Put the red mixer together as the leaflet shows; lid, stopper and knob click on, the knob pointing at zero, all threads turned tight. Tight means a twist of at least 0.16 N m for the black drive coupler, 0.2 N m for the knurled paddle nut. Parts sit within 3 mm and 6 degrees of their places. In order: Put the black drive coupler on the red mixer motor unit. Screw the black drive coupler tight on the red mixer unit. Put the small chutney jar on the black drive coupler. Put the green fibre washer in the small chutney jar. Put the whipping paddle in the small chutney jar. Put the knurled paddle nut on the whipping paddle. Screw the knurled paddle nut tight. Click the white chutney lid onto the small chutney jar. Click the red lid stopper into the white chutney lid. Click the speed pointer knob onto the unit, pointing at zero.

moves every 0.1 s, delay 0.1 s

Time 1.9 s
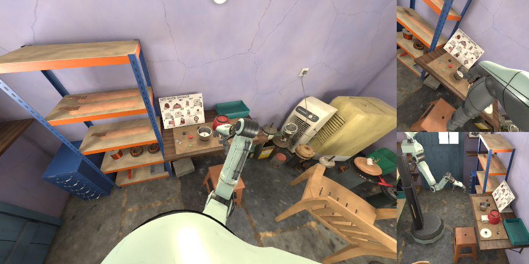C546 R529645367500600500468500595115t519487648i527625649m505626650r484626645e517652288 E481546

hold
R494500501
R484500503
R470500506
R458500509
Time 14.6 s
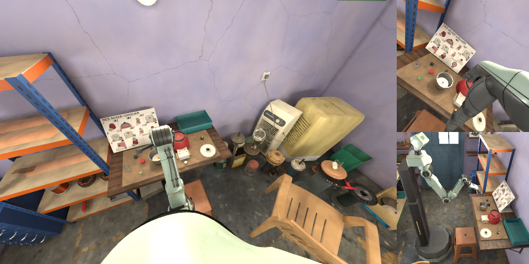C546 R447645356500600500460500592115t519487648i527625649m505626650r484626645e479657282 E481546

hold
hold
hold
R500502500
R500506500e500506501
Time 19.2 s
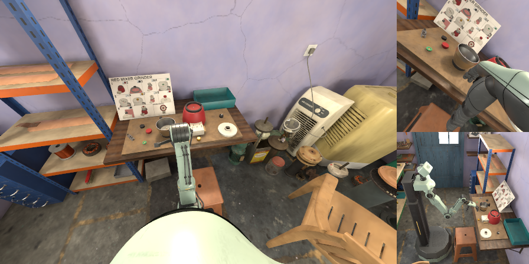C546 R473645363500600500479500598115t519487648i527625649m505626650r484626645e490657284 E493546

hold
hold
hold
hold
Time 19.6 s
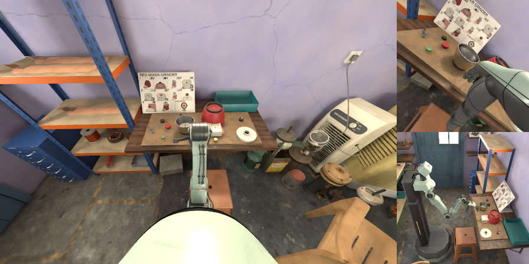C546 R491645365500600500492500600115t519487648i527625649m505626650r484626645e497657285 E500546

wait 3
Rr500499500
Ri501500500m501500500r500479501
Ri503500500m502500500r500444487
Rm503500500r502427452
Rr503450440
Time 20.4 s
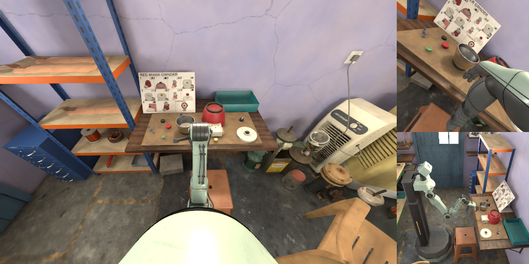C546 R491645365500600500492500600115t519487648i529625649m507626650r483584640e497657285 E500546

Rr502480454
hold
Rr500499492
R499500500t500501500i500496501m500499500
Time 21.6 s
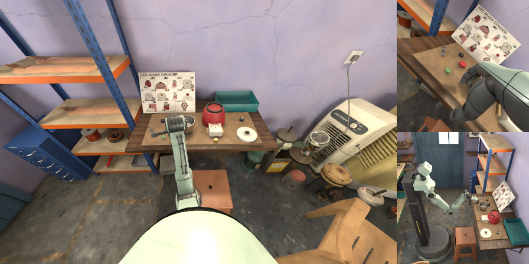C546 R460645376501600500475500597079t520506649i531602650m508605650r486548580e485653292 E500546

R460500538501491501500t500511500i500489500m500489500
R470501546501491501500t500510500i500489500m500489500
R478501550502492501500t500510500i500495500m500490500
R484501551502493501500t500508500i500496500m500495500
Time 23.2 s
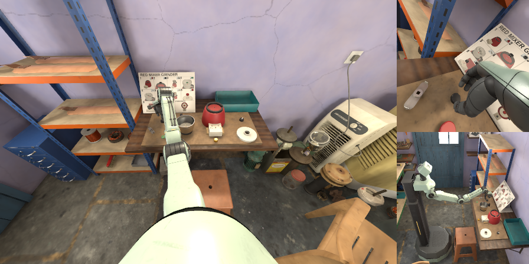C546 R432647430499600501446499584042t520526648i531586650m508586650r486549580e474615327 E500546

R501509502
R502518504
R502522503
R501520501
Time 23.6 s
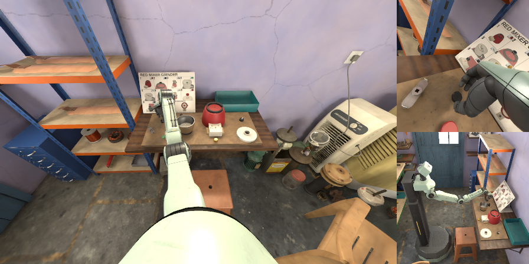C546 R433652431499600501446499584042t520526648i531586650m508586650r486549580e474615327 E500546

R500512500
hold
hold
R500502500
R500503500t500501500
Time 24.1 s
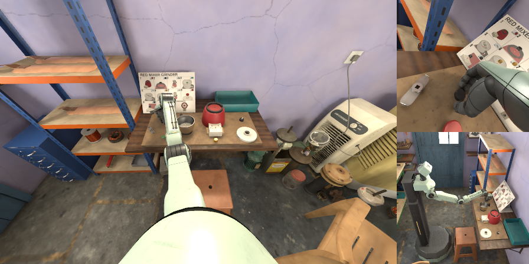C546 R433656431499600501446498584042t520525648i531586650m508586650r486549580e474617326 E500546

hold
hold
R500502500
R500501499i500499500m500499500
Rt500504500i500496500m500495500
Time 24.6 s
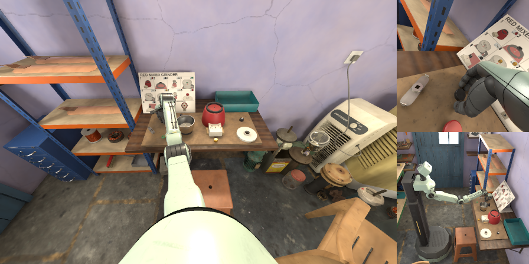C546 R433656431499600501446499584041t520526648i531586650m508586650r486549580e474616326 E500546

Rt500507500i500493500m500492500
Rt500511500i500490500m500490500
Rt500511500i500491500m500495500
Rt500504500i500496500m500495500
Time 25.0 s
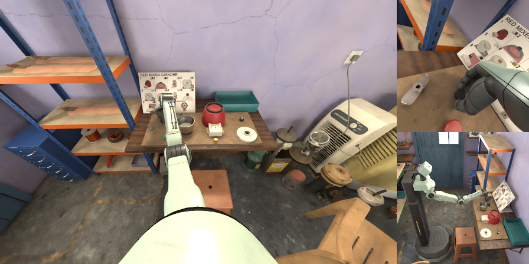C546 R433656431499600501446499584027t519531649i531578650m508577650r486549580e474617326 E500546

Ri499500500m500499500r500500499
Rt501509498i499498499m500496499r500500497
Rt501515496i499495498m500495497r500500496
Rt502516495i499494498m500494497
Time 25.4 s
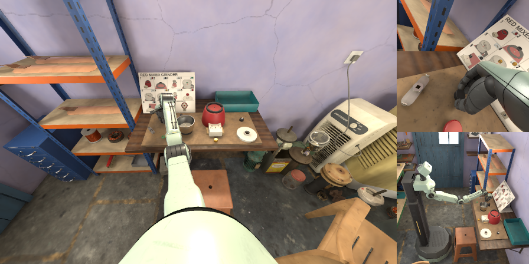C546 R433656431499600501446499584026t519532649i530577650m508576650r486549578e474617326 E500546

R499500500t501517495i499492498m500492497r500500497
R500491500t501516496r500500497
R503480500i499491498r500500497
R511474501500499500500r500501497
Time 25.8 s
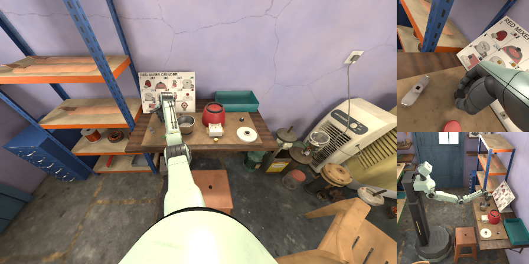C546 R433653431499600501446498584024t520534648i531577650m509575650r486549574e475617326 E500546

R522474501500498500500r500501497
R538476501500497500500
R552478501500496500500r500501497
R558477501499495500500
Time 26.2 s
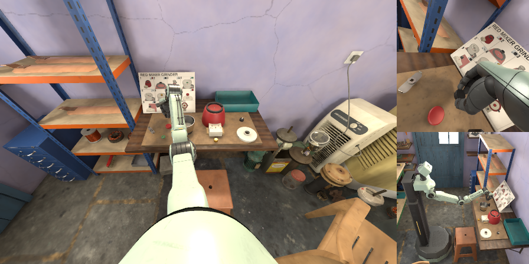C546 R446642431499600502443498582024t520533648i531577650m509575650r486550571e480615328 E500546

R560476501499495500500
R559477501499495500500r500501498
R559477501499495500500
R559476501499495500500
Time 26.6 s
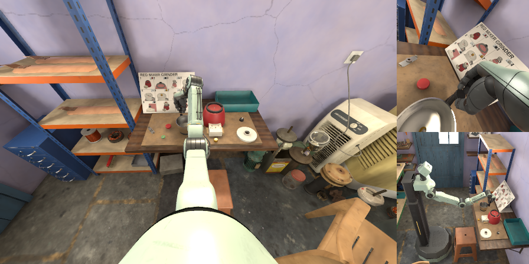C546 R472632431499600502437498578024t520533648i531576650m509575650r486551568e494612331 E500546

R559476501500495500500
R559478501500495500500
R559480501499495500500
R560481501499495500500
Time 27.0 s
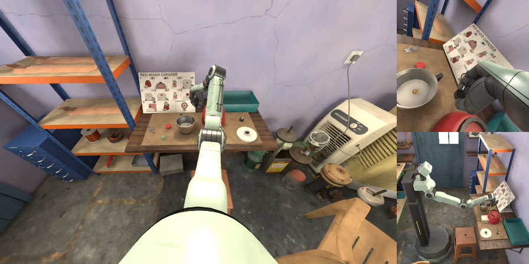C546 R498622432499600501431498572024t520533648i531576650m509575650r486552567e509602335 E500546

R558484501500496500500
R547490500500497500500
R534496500500498499500
R518502501500499499500
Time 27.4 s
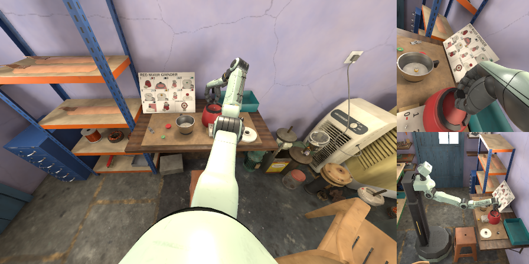C546 R521616432498600501427498568024t520533648i531576650m509575650r486552567e523587336 E500546

R505506501
R500506500
R500504500
hold
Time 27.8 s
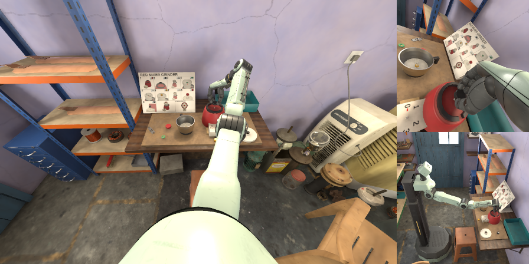C546 R524618432499600500426499567024t520533648i531576650m509575650r486552567e526585336 E500546

hold
hold
R501507501
R502514502
R502515502
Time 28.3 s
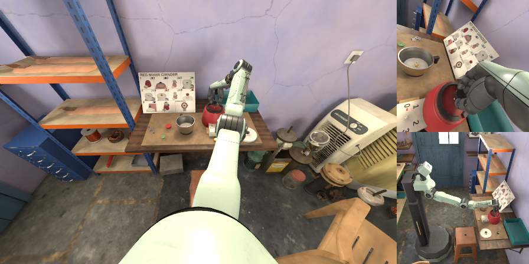C546 R524620432499600501426499567024t520533648i531576650m509575650r486552567e526585336 E500546

R501512501
R500510500
R500508500
R500505500
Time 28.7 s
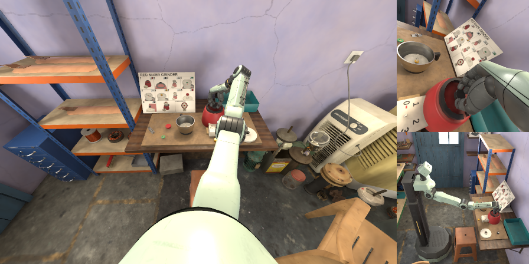C546 R525626433499600500426499567024t520533648i531576650m509575650r486552567e526587336 E500546

hold
hold
R500502499500506500500
R500502499500514500500
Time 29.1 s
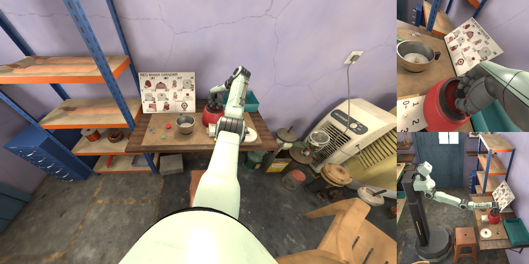C546 R525626433499600501426499567023t520533648i531577650m509575650r486552567e526588336 E500546

R500502499500521500500
R500502499500525500500
R499502499499529500500
R499502500499533500500
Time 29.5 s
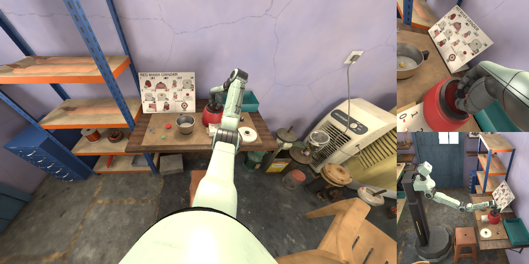C546 R525626433499600502449498586023t519534648i531577650m509575650r486552567e523602332 E500546

R499502500500536499500
R499502499500538499500
R499502500499538499500
R499502500499538499500
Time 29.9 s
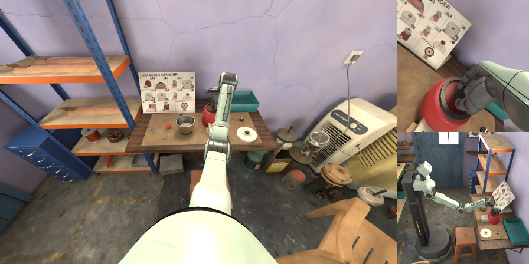C546 R525626433500600502500498600023t519533648i531576650m509575650r486552567e515613329 E500546

R498502500500539499500
R498503500500539499500
R498503501499538499500
R498502501499538499500t504516496
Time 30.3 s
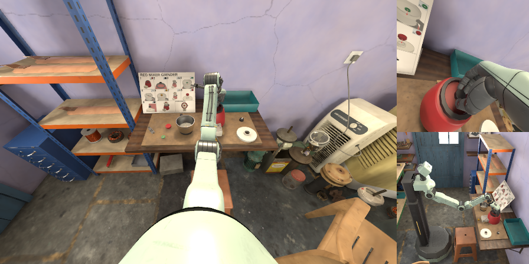C546 R525626432500600502556498583023t518533648i531576650m509575650r486552567e505614330 E500546

R498502501499536499500
R498502501500532499500
R498502501500528499500
R498502501499523500500
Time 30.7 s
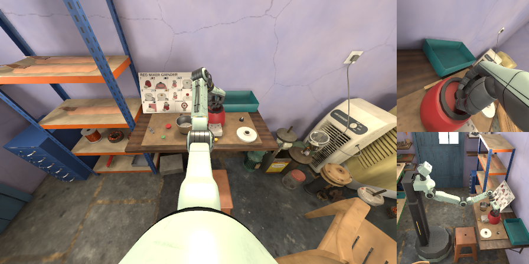C546 R525626433501600501591498542024t519533649i531576650m509575650r486552567e497603336 E500546

R499502502499516500500t503511497i499495498m499495498
R499502501500508500500t501503500i500498500m500498500
R498502501500503500500t501500500i500501500m500501500
Rt500499500
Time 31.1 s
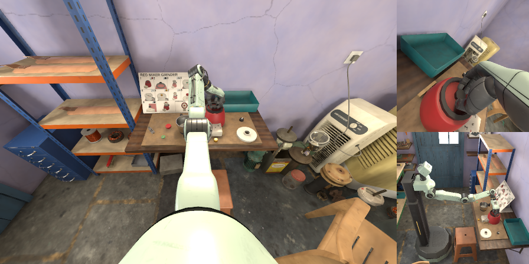C546 R525626433502600500598498519024t519533649i531576650m508575650r486552567e495591339 E500546

Ri500501500m500501500
R499502501t500499500i500501500m500501500
Rt500497500i500504500m500503500
Rt501495500i500507500m500507500r500498504
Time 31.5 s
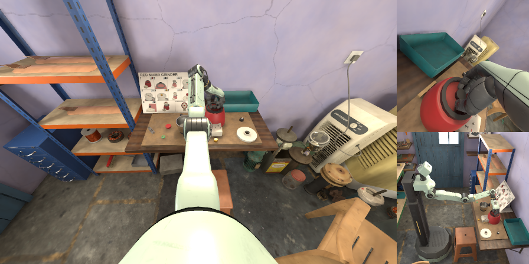C546 R524627433502600500598498518028t518531649i531578650m508578650r486552567e495591339 E500546

Rt501497500i500505500m500508500r500497507
Rt501499500m500505500r501497508
Rm500501500r500499507
Rm500499500r500500505
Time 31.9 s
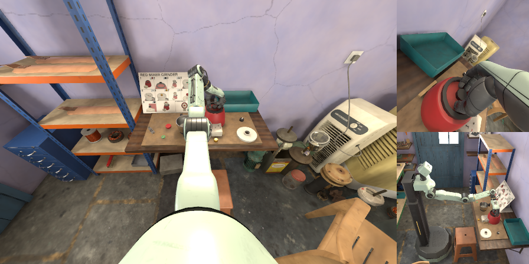C546 R524627433502600500598498518038t519527649i531584650m508586650r486548574e495591339 E500546

hold
Rm500499500r500500502
hold
R500500500500498500500
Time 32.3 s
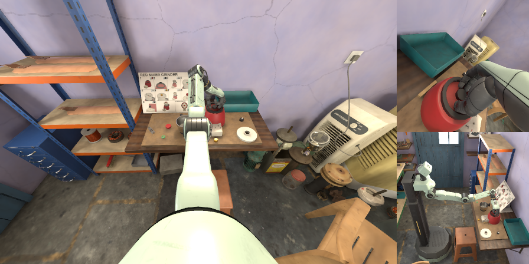C546 R524627433502600500598499518038t519528649i531584650m508585650r486548579e495591339 E500546

R500500500500491500500
R501500499500483500500
R501500499500476500500
R501501500500472500500
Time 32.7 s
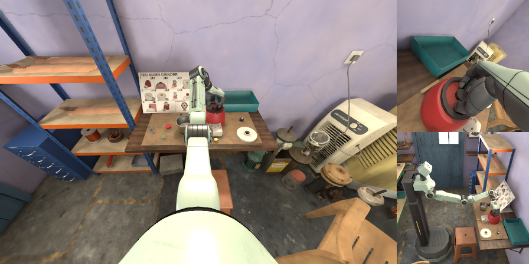C546 R525627432502600500593498536038t519528649i531584650m508584650r486548579e496598337 E500546

R500501500501468500500
R500500500501464501500
R501500499500461501500
R502500500500460500500
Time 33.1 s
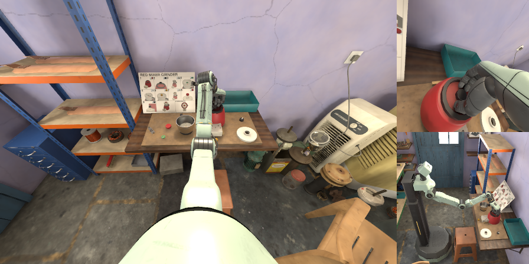C546 R524627432501600501563498578037t519528649i531584650m508584650r486548579e502611331 E500546

R501501500500460501500
R500501500500460501500
R501501500500460501500
R501501500500460502500
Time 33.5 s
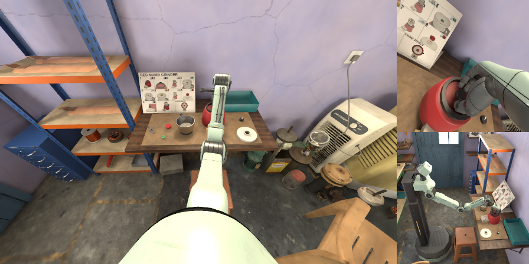C546 R525627433502600501505498600037t520528649i531584650m508584650r486548579e512614329 E500546

R501501500500462502500
R501501501500466502500
R501501501499469501500
R500501500499474501500t500503500i500496500m500497500
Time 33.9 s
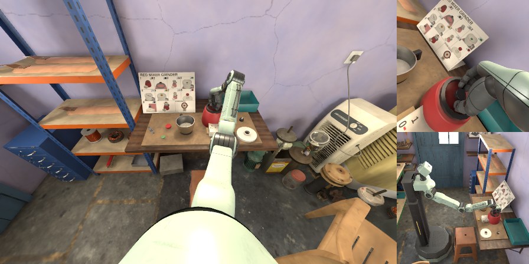C546 R525627433500600502451499587037t520528649i531584650m508584650r486548579e521605331 E500546

R500501500500479501500t500505500i500495500m500495500
R500501500500486501500i500495500
R500501500500494501500t499504500i500495500m500495500
R500501500500503500500t499504500i500495500m500495500
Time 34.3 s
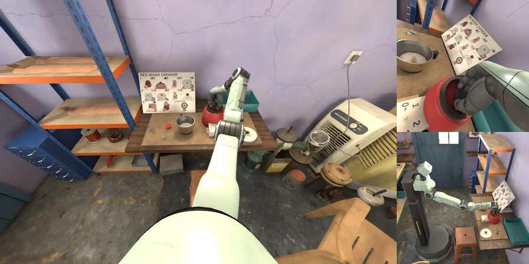C546 R525627433499600501429499570029t520532649i531579650m508579650r486548579e526592335 E500546

R500501500500513500500t500501500i500499500m500499500
R500501500500521500500t501505499i499498499m500499499r500500499
R500501500500527500500t502509497i499496498m500498498r500500496
R499501500500530500500t502510497i499495498m500497498
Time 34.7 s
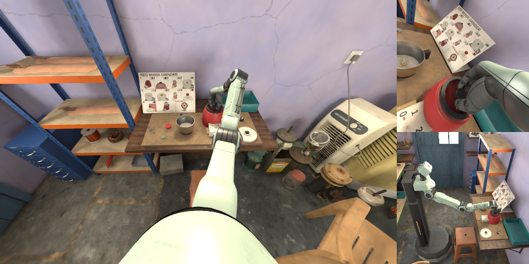C546 R525627433499600501442499582026t519532649i531578650m508577650r486548579e524599333 E500546

R499501500500534500500t502510498i499494499m500496499r500500496
R499500500500538500500i499494499r500500497
R498500500500540500500r500500497
R498501501500541499500t503509498r500501497
